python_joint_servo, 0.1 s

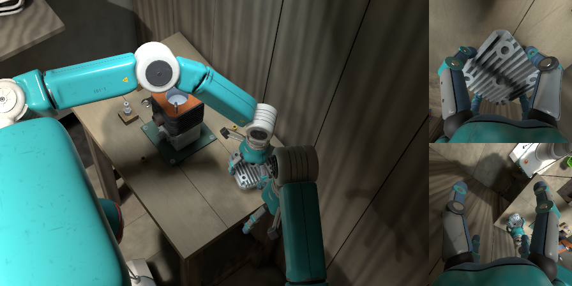R joints 88 46 -50 95 97 -113 -21, 455 -160 318, 0 0 -100, -1 100 0, 126, tips 0 -73 123, 72 0 123, 0 72 123, -72 0 123. L joints 101 14 -127 54 -44 55 126, 557 81 41, -1 0 -100, 8 100 0, 102, tips 0 58 124, 57 0 123, 0 -57 123, -58 0 123. Torso joints 425. Base. Camera 94 -497 1399, 26 43 -86, 89 -45 4
right.servo_j([1.535, 0.798, -0.871, 1.659, 1.701, -1.964, -0.360])
right.gripper.move(0.126)
right.move_thumb(0.000, -0.073, 0.123)
right.move_index(0.072, 0.000, 0.123)
right.move_middle(0.000, 0.072, 0.123)
right.move_ring(-0.072, 0.000, 0.123)
left.servo_j([1.765, 0.252, -2.223, 0.950, -0.762, 0.957, 2.195])
left.gripper.move(0.102)
left.move_thumb(0.000, 0.058, 0.124)
left.move_index(0.057, 0.000, 0.123)
left.move_middle(0.000, -0.057, 0.123)
left.move_ring(-0.058, 0.000, 0.123)
torso.move(0.425)
base.move(0.000, 0.000, 0.000)

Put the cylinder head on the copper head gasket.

right.servo_j([1.534, 0.799, -0.871, 1.661, 1.701, -1.964, -0.358])
left.servo_j([1.878, 0.362, -2.191, 1.118, -0.783, 0.969, 2.102])
left.gripper.move(0.086)
left.move_thumb(0.000, 0.030, 0.123)
left.move_index(0.011, 0.000, 0.115)
left.move_middle(0.000, -0.011, 0.114)
left.move_ring(-0.011, 0.000, 0.114)
